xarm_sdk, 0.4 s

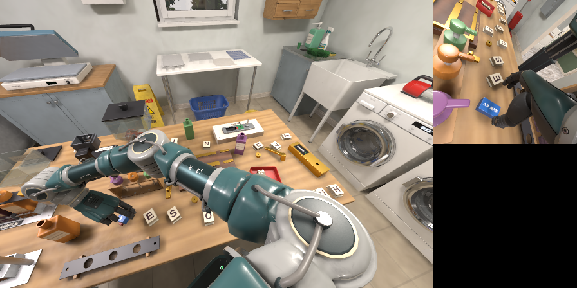R 479 93 77, -3 -1 -100, -81 -58 4, 76, tips 14 1 125, 24 92 126, 7 92 125, -10 40 66, -21 39 59. Base. Head -41 47. Camera 115 -52 635, 51 -45 -73, -66 -75 0
arm.set_servo_cartesian([479.4, 92.9, 77.1, 178.0, 0.4, -54.3])
arm.set_gripper_position(670)
arm.move_thumb(14.5, 1.3, 124.5)
arm.move_index(23.8, 91.9, 125.8)
arm.move_middle(6.8, 92.0, 125.1)
arm.move_ring(-9.7, 39.9, 66.1)
arm.move_little(-21.4, 38.8, 59.4)
base.move(0.0, 0.0, 0.0)
head.move(-41.3, 47.0)

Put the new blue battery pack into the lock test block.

arm.set_servo_cartesian([481.9, 97.3, 76.6, 178.4, 0.1, -54.4])
arm.move_thumb(15.0, 0.5, 124.5)
arm.move_index(23.6, 91.6, 125.8)
arm.move_middle(6.8, 92.1, 125.1)
arm.move_little(-21.2, 38.8, 59.4)
base.move(0.0, 0.1, 0.0)
